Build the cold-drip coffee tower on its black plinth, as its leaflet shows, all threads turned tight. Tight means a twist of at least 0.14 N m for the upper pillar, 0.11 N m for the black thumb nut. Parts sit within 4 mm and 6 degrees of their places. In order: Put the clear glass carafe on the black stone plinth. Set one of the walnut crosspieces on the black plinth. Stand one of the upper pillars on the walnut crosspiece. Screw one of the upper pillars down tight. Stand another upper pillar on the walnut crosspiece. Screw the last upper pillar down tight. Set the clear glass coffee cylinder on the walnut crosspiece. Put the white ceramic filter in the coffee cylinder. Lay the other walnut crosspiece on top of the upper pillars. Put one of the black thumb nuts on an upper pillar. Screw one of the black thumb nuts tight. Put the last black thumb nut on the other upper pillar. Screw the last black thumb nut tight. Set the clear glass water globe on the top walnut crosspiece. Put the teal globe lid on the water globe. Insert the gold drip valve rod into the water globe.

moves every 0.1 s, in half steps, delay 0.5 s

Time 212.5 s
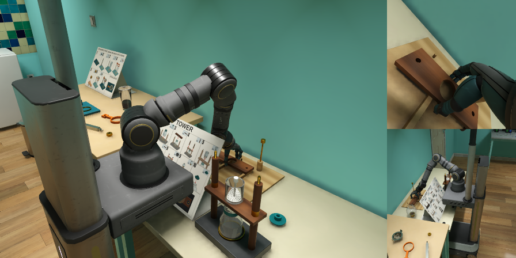C525 R545665515500600500573500568062t513501604i518578605m504575605e522555449

Rt500507500i500497500m500498500
Rt501519499i500492500m501494499
Rt502529496i500485498m501491498
R501490498t502529495i500482498m500490498
R501474498t502529495i499481497m500489498
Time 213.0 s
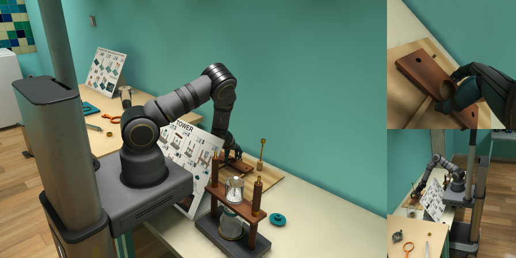C525 R545665515500600500573500568056t513504604i517572605m503573605e522555449

R501460498
R500456500
R500464500
R500478500
hold
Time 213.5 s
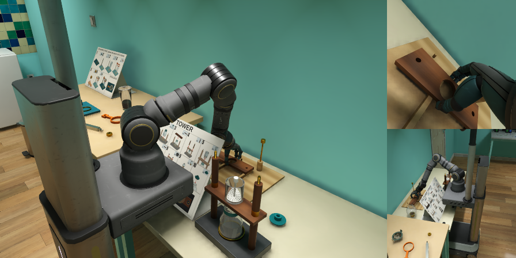C525 R545665515500600500573500568052t513507604i518571605m503572605e521555449

hold
hold
R499470497502496497500
R501440496503490492500
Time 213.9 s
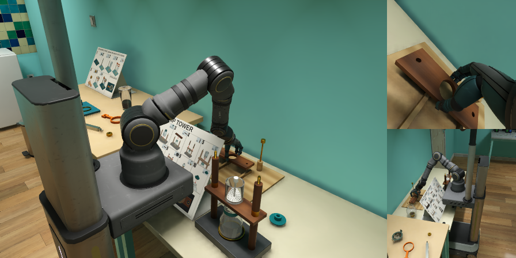C525 R545660515500600500573500568052t513507605i517571605m503571605e519550448

R498402492503484488500
R498380489503482485500e440416463
R499366487503484485500
R499362487505486484500
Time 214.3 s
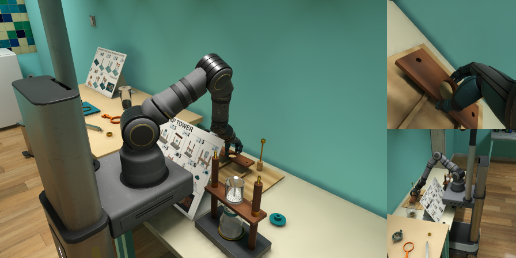C525 R545658515500600500573500568052t513507605i517571605m503571605e518549448

R499362487507490486500
R499362487506492487500
R499362487508496488500
R499368487507498490500
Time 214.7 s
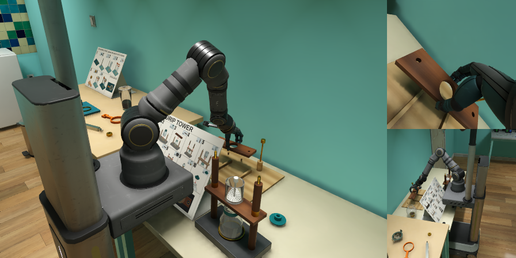C525 R545642514507600502567494574052t513506605i517571605m503571605e512539444

R499390490508500491500e390466497
R499414494507500493500e413480500
R499432497508500496500e440488496
R501442496e459492490
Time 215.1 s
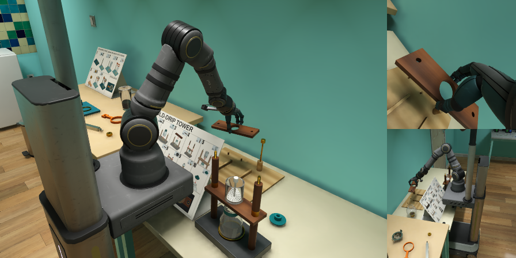C525 R545623512514599506562486577052t513506605i517571605m503571605e497525438

R502446494506502499500
R501442491504502498500
R502426487507504497500
R503416481507506497500t501529495i500482498m500490499
